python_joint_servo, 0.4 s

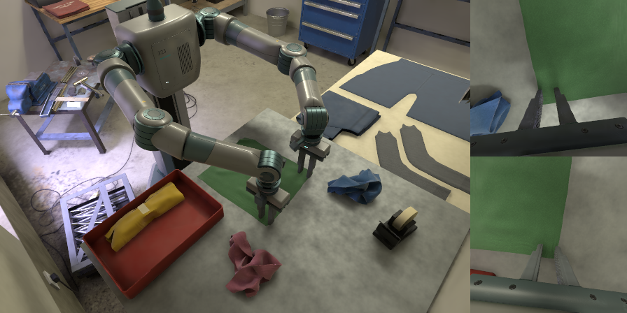R joints 93 17 -108 52 -77 79 -61, 789 -181 14, 0 0 -100, 100 7 0, 27. L joints 85 10 -88 55 -95 88 -40, 763 65 14, 0 0 -100, -100 -8 0, 26. Torso joints 658. Base. Camera 1126 -593 887, -51 45 -73, 70 71 -5
right.servo_j([1.625, 0.299, -1.878, 0.911, -1.352, 1.370, -1.063])
right.gripper.move(0.027)
left.servo_j([1.488, 0.172, -1.532, 0.961, -1.658, 1.539, -0.706])
left.gripper.move(0.026)
torso.move(0.658)
base.move(0.000, 0.000, 0.000)

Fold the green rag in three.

right.servo_j([1.621, 0.304, -1.880, 0.922, -1.354, 1.365, -1.057])
right.gripper.move(0.017)
left.servo_j([1.482, 0.178, -1.532, 0.974, -1.658, 1.535, -0.698])
left.gripper.move(0.017)
